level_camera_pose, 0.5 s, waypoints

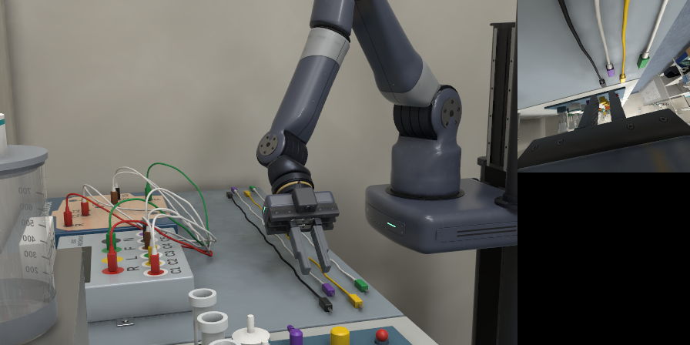R 80 325 912, 19 63 -75, 97 1 25, 21. Base. Camera 1237, 0 20 98, 100 2 0
R520581478519563425597501525021 B500500500

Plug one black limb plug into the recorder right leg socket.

R522590469519562423597500524021
